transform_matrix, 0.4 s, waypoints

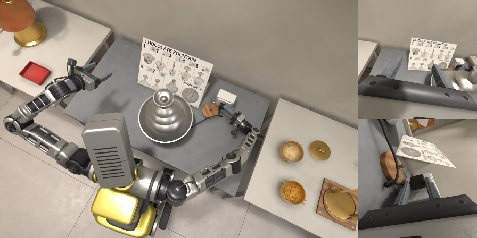R 582 -344 72, 47 88 0, 3 -1 100, 39. L 432 247 421, 85 -24 -46, -27 -96 0, 78. Base. Camera 4 -234 1263, 34 10 -93, 30 -95 1
right matrix: -0.883 0.030 0.469 0.582 0.469 -0.013 0.883 -0.344 0.033 0.999 -0.003 0.072; gripper: 0.039
left matrix: 0.448 -0.273 0.851 0.432 -0.124 -0.962 -0.243 0.247 0.885 0.003 -0.465 0.421; gripper: 0.078
base: 0.000 0.000 0.000

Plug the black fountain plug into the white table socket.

right matrix: -0.858 0.034 0.512 0.592 0.512 -0.012 0.859 -0.345 0.035 0.999 -0.008 0.069; gripper: 0.030
left matrix: 0.452 -0.273 0.849 0.435 -0.125 -0.962 -0.243 0.247 0.883 0.004 -0.469 0.420
base: 0.000 0.000 0.001
